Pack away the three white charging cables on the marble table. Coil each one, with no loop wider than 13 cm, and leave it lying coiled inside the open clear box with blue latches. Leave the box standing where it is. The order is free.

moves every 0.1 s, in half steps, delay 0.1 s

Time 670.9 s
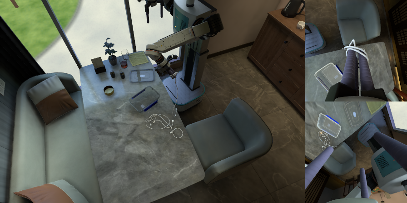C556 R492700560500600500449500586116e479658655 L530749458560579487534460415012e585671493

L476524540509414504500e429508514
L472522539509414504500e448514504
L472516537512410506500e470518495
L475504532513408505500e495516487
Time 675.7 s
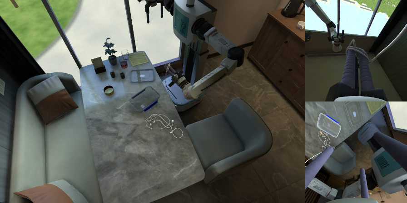C556 R493700559500600500449500586116e479659655 L514726466439479577423538449012e630721476

L497496507438484561500
L501496504440486563500
L503498503443488564500
L503498505445488564500
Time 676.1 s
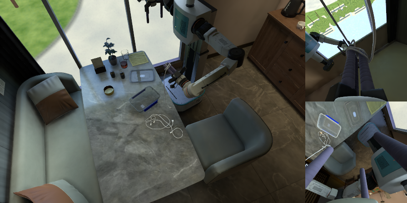C556 R492700560500600500449500586116e479659655 L513725466438487577427472437012e631723476

L501498506449488563500
L501496506449490563500
L501498506448490561500
L501496504448490561500
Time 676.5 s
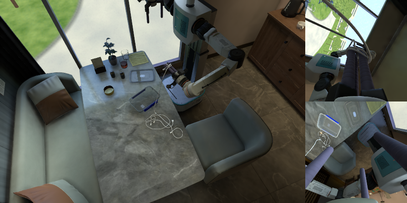C556 R493700560500600500449500586116e479659655 L513725466438488578459421455012e631725476

L503498503449490563500
L503498503450492561500
L501498506452492558500
L501496506461494546500
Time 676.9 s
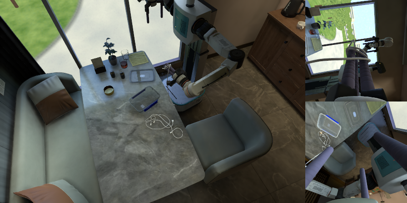C556 R493700560500600500449500586116e479659655 L513726466438489578504401489012e632726476

L501496504476496528500
L501496504489498513500
hold
hold
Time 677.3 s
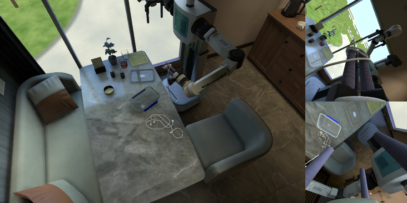C556 R493700560500600500449500586116e479659655 L513725466438490578522403505012e631726476

L503498503500500500500
hold
hold
L501498506
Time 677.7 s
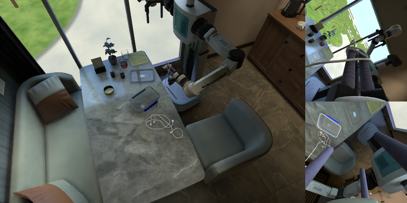C556 R493700560500600500449500586116e479659655 L513726466438489578522403505012e631726476

L501498506498498500500
L501498504493496495500
L500498502487492489500
L500500502481486482500
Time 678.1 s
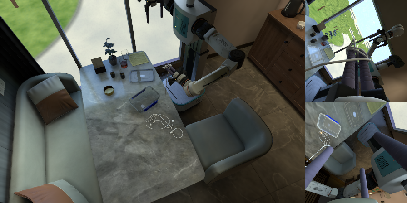C556 R492700560500600500449500586116e479659655 L513726466436494577520402509012e632727476

L500500500479480478500
Re499500494 L500500498479478478500e521530510
L498500498479478478500
L497504497475472473500
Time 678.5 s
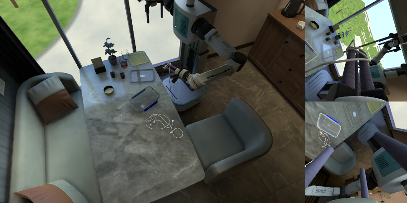C556 R493700560500600500449500586116e479658655 L512726465427515567503403524012e637735479

L499500494475468473500e523510511
L498500492476466475500
L498502490473462473500
L500496492477460472500
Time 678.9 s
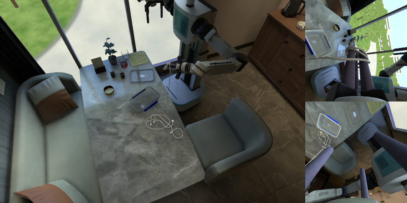C556 R493700560500600500449500586116e479659655 L512727463419540543476411538012e642739481

L500496490481456471500
L501498487483452469500
L502498489486452473500
L502498489488450476500
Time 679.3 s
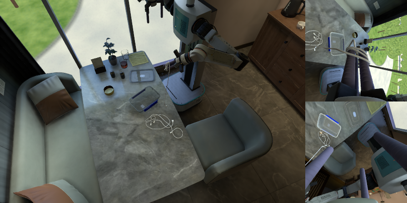C556 R493700560500600500449500586116e479659655 L512727460422561509445425536012e643738482

L504496489491448479500
L504496489493448479500
L504494489496446482500
L504496491497446486500
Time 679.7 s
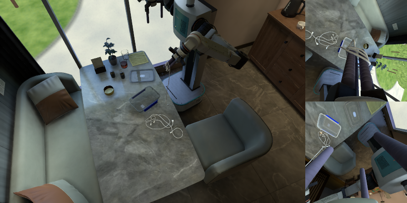C556 R493700560500600500449500586116e479659655 L512727457435573477424437515012e639731479

L506496492497446486500
L509496494499444488500
L510500498500444490500
L510504500500446490500e452434495
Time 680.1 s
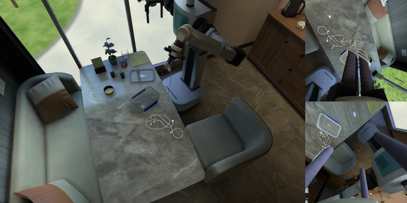C556 R493700560500600500449500586116e479659655 L513727455458577453419444482012e630720476

L511504502502446489500e449422501
L515506503502444489500e448422506
L518512506500442492500e445424510
L519516510500440492500
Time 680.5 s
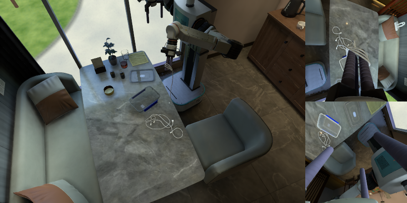C556 R493700560500600500449500586116e479658655 L516729454486580441429451449012e620705476

L519518512502440491500
L522522514502436491500
L524522517502430491500
L523522519503428493500e422420546
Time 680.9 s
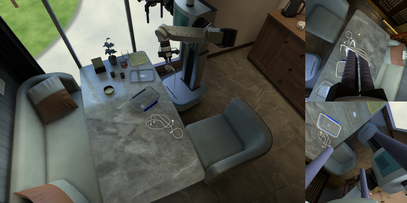C556 R493700560500600500449500586116e479658655 L520734456521580444458455421012e607686482

L521524520505426495500e420438545
L521528520507424494500e416448546
L517528521509420494500e412460545
L511528522512414497500e410476537
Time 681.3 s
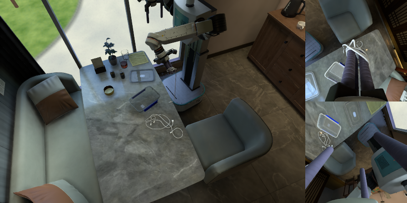C556 R492700560500600500449500586116e479658655 L525740460551580468507459409012e591670493

L503528522512412499500e418492527
L497526521511412502500e429504514
L494526520511410504500e448514504
L490528521512406508500e471520490
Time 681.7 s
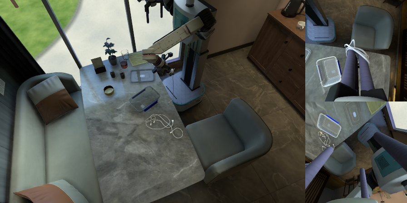C556 R492700560500600500449500586116e479658654 L525746464558580514564466431012e574667499

L484520518509404510500e495518485
L473500516506408509500e511508487
L459474518502412510500e522496497
L445446519500418508500e525484509
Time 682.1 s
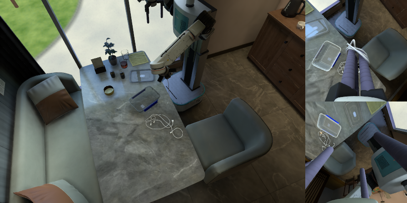C556 R493700559500600500449500586116e479658655 L520749466528581551596473489012e573669497

L435428519499422506500
L428422516501426506500
L427430514503432505500
L429446512500438502500
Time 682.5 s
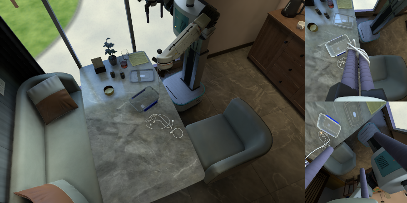C556 R493700560500600500449500586116e479658655 L505734469492582557587478545012e578663502

L431466512498444498500
L431482512494450499500
L431492512491454498500
L431494512491456498500
